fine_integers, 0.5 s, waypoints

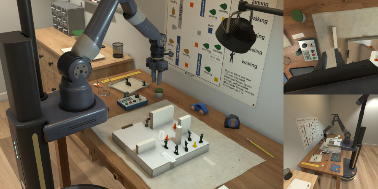R 511 0 188, 0 -1 -100, 16 -99 1, 26. Base. Camera -451 -1126 861, 54 71 -45, 80 -60 2
51135,-25,18771,31210,2555,-74,2637,0,0,0

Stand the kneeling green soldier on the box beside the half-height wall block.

54569,14375,18633,28409,13276,-54,2637,-5,0,0
